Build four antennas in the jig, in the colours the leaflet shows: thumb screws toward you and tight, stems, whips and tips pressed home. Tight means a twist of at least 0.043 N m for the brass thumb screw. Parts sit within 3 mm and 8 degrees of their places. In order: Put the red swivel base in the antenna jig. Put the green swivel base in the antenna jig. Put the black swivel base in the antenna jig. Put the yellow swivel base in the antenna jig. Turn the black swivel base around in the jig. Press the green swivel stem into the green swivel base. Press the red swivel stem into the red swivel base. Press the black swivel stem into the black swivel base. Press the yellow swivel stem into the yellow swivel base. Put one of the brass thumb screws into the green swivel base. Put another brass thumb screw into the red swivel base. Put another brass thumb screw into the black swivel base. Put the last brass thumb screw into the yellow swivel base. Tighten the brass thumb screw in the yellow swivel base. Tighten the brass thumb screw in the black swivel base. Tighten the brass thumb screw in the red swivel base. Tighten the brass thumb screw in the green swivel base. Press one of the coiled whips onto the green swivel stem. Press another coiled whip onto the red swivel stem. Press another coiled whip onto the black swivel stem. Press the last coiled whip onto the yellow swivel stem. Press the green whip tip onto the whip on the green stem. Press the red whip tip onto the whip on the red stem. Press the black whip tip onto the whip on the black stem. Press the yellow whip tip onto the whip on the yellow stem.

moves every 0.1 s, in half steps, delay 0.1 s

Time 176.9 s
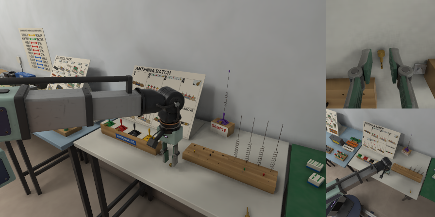C524 R504612384500600500418500557025e482552373

R499526502
R500514500
hold
hold
R500500500500500500475
hold
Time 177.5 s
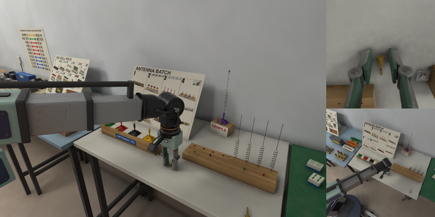C524 R504615384500600500418500557025e482555373

hold
hold
hold
hold
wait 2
R500482500
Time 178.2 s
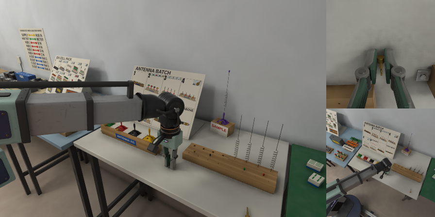C524 R504615384500600500418500557010e482555373

R497462501
R481434506
R456416513
R417416526
R381424538
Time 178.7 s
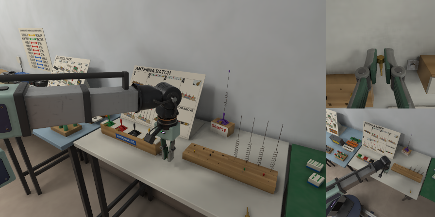C524 R499604385500600500417501556010e477545374

R352444546
R338462554
R337480562
R346494572
R380512579
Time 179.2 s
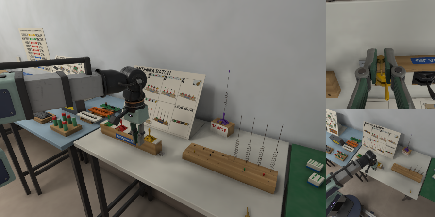C524 R470596396501600500417501556010e450538381

R420526581501498503500
R465532570
R494530555
R506522534
hold
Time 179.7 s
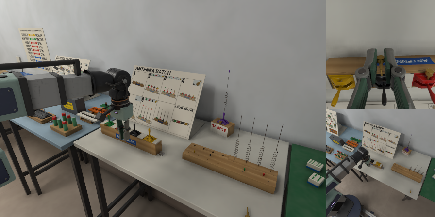C524 R461600408500600500417500556010e442541390

hold
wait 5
R501500503
R504502506497500501500
R507502511
R508502512
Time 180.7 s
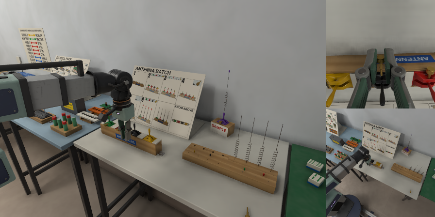C524 R461602410500600500417500556010e444543393

R508500514
R508500512499500502500
R510500514
R510500514
R510500514
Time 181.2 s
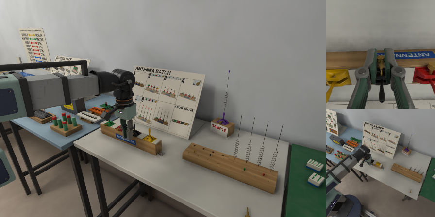C524 R463602412498600498417500556010e446543396

R500500500
hold
hold
hold
hold
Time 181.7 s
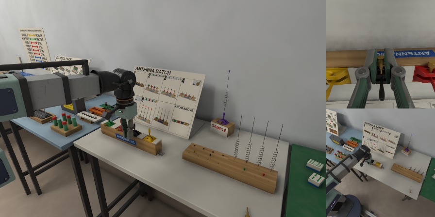C524 R463602412499600499417500556010e446543396

hold
hold
R499502497
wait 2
R500502500
R501500503
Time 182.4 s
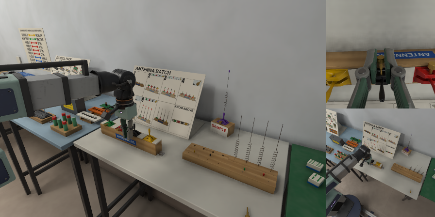C524 R463602412499600499417500556010e446543395

R502500505
R504500506
R504502506
R504502506
hold
R506502507
